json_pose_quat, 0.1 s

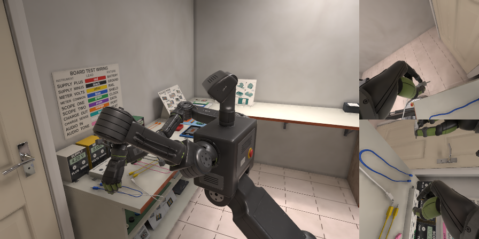R 472 146 95, 67 -19 -71, 36 93 9, 10, tips 15 29 125, 15 64 126, 6 44 75, -10 40 66, -21 39 59. L 364 337 97, 12 -17 -98, 30 -93 20, 2, tips 16 -34 125, 16 -57 125, 7 -45 63, -10 -43 57, -22 -42 52. Base. Camera -322 826 665, 54 -78 -32, -82 -57 -2
{"right": {"position": [0.472, 0.146, 0.095], "rotation": [0.377, 0.186, 0.907, -0.030], "gripper": 0.010, "thumb": [0.015, 0.029, 0.125], "index": [0.015, 0.064, 0.126], "middle": [0.006, 0.044, 0.075], "ring": [-0.010, 0.040, 0.066], "little": [-0.021, 0.039, 0.059]}, "left": {"position": [0.364, 0.337, 0.097], "rotation": [0.093, 0.982, 0.155, 0.044], "gripper": 0.002, "thumb": [0.016, -0.034, 0.125], "index": [0.016, -0.057, 0.125], "middle": [0.007, -0.045, 0.063], "ring": [-0.010, -0.043, 0.057], "little": [-0.022, -0.042, 0.052]}, "base": [0.000, 0.000, 0.000]}

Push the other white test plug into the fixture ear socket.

{"right": {"position": [0.468, 0.148, 0.082], "rotation": [0.381, 0.186, 0.905, -0.030], "index": [0.015, 0.065, 0.126], "little": [-0.021, 0.039, 0.060]}, "left": {"gripper": 0.000, "thumb": [0.017, -0.041, 0.122], "index": [0.017, -0.050, 0.123], "middle": [0.006, -0.045, 0.063], "little": [-0.022, -0.042, 0.051]}}
